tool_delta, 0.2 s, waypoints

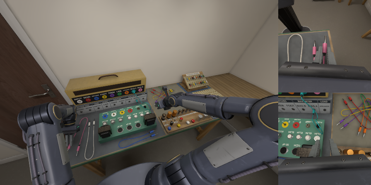R 143 521 460, -26 80 54, 90 0 43, 28. L -459 662 239, 6 71 -70, -100 0 -9, 12. Base. Head -16 41. Camera 725, 0 66 75, 100 0 0

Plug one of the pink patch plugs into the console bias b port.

R500500500 L535501457486501514488 B500500500 E501500
